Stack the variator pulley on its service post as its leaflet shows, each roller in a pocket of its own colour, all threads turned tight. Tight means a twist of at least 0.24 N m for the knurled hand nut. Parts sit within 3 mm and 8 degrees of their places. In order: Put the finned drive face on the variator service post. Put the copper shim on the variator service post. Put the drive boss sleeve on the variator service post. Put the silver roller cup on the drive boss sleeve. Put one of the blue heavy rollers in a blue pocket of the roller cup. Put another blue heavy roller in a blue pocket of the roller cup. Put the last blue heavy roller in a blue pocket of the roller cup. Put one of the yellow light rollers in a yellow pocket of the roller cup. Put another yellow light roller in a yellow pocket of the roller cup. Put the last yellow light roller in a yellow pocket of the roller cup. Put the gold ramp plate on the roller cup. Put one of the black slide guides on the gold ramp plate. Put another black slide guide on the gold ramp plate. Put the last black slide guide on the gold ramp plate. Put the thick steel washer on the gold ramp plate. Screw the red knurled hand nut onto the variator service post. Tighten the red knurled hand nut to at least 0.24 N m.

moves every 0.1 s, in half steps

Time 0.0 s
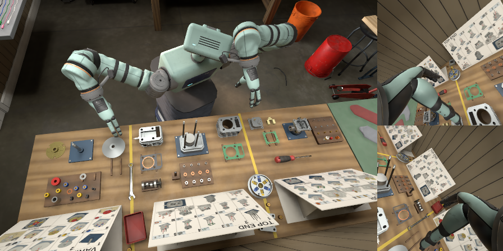C564 R442656330500600500549500413081t513490603i518589604m503590605e405655402 L560647357500600500451500587081t513510603i518411604m503410605e603630420

R501496504 L501498504
R501492504 L499492506
R499482506e498482504 L498480507e491476515
R498470507497500500500e497462512 L499468508497500500500e489456524
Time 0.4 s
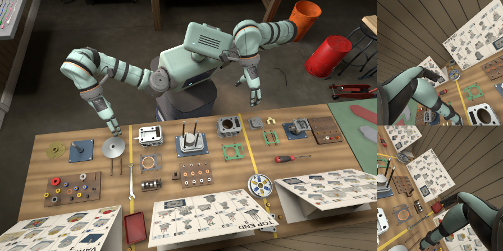C564 R442653330500600500549500413081t513490603i518589604m503590605e405653403 L559644357500600500451500587081t513510603i518411604m503410605e602628422

R496458511e494448515 L499456511e490446526
R497452510e495440509 L499452508e486446521
R501444504e495436504 L501446504e482444519
R503448500e496440501 L501450502500500500500e486450514
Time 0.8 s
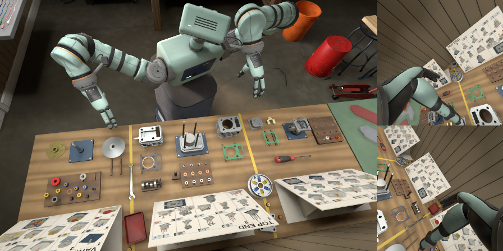C564 R441642331500600499549499413081t513490603i518589604m503590605e404640406 L559633359501600499451501587081t513510603i518411604m503410605e599615428

R503456500e491448502 L503456500e489454511
R501460502e490452503 L501460502e490456510
R501456504e491450502 L500458503e490456510
R501456504e493450501 L501456504e490456510
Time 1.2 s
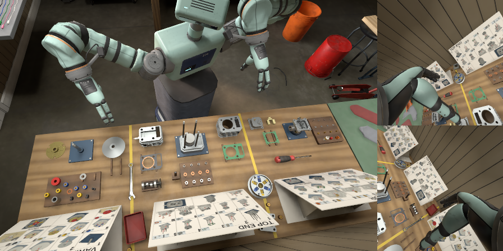C564 R441633331500600500549499413081t513490603i518589604m503590605e402629407 L559624358501600499451501587081t513510603i518411604m503410605e596604431

R501460502e493454501 L502460503e493458508
R503460500e492454499 L501460502e492460506
R501456502e492454499 L503460500e492460506
R501456502e493454498 L503460500e492460506
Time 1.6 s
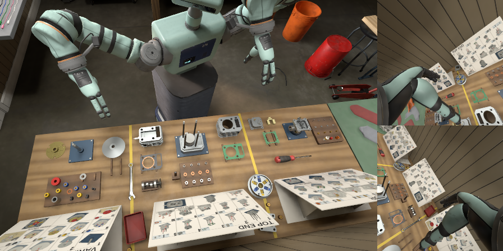C564 R441624331500600500549499413081t513490603i518589604m503590605e400618407 L559615358501600499451501587081t513510603i518411604m503410605e594595434

R502458503e494456499 L501460502e492460506
R502458503e494456499 L502458503e491460505
R501458502e495456497 L502458503e491460505
R503460500e495456497 L501462502e492462503
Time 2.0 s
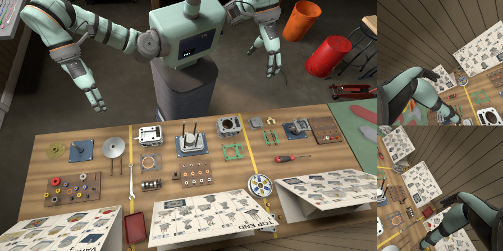C564 R441616330500600500549499413081t513490603i518589604m503590605e399608407 L559607358501600499451501587081t513510603i518411604m503410605e592586435

R503460500e495456497 L503462500e492462503
R503462500500500500500e495456497 L503464500e492462503
R503468500e494458499 L503470500500500500500e496464501
R503478500e497468500 L503480500501500502500e499474498
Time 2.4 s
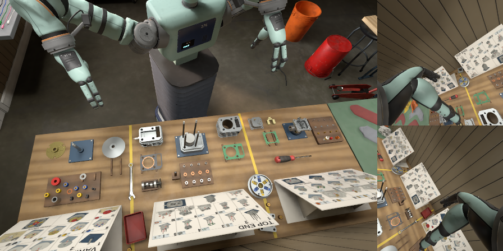C564 R441608330500600500549500413081t513490603i518589604m503590605e398598407 L559600357500600500451500587081t513510603i518411604m503410605e591577436

R503488500500500500500e500484500
L504498502
R502496503
R501494504
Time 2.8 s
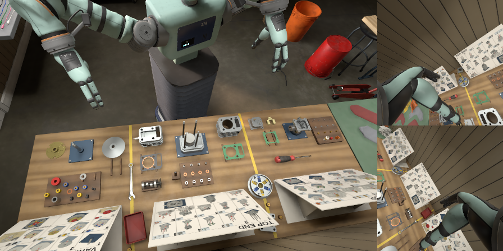C564 R442608329500600500549500413081t513490603i518589604m503590605e398596407 L560600356500600500451500587081t513510603i518411604m503410605e591576436

hold
hold
L499494506 B500500493
B500500479
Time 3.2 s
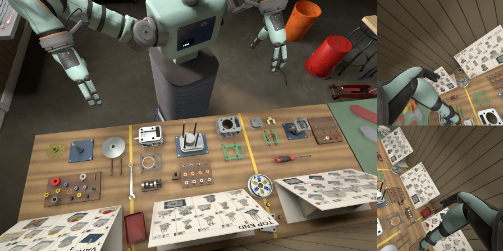C564 R439608331500600500547500412081t513490603i518589604m503590605e398596408 L558600356500600500452500588081t513510603i518411604m503410605e591576435

B500500463
B500500450
B500500440
B500500435
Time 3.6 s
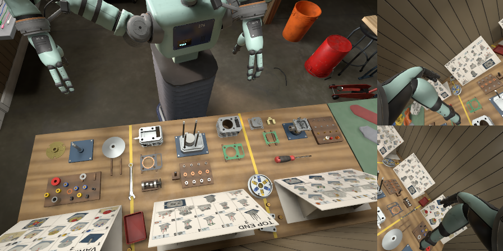C564 R419608343500600500532500405081t513490603i518589604m503590605e391596424 L540600348500600500467500595081t513510603i518411604m503410605e586576423

B500500436
B500500442
B500500451
B500500465
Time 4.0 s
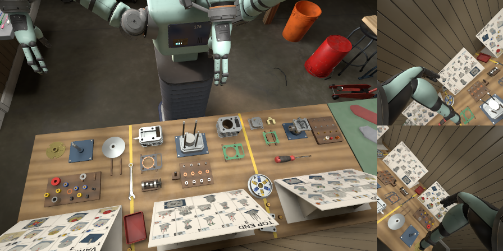C564 R401608359500600500516500401081t513490603i518589604m503590605e387596445 L521600344500600500483500599081t513510603i518411604m503410605e578576409

B500500482
B500497495
B501490500
B503480501
